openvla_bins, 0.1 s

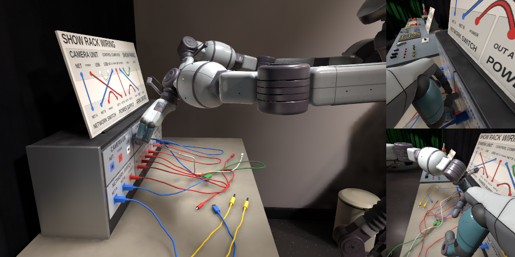R 18 -178 1199, 41 91 0, -50 22 -84, 21, tips 24 29 134, 25 87 135, 9 54 93. L -181 50 932, -40 85 35, 14 -32 94, 2, tips 21 -41 133, 27 -72 137, 9 -56 78. Base. Camera 1275, -1 -96 -26

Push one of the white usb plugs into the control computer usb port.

128 128 128 128 128 128 46 128 128 128 128 128 128 128 128 128 132 130 129 136 127 124 13 129 129 128 128 127 128 128 128 128 128 128 128
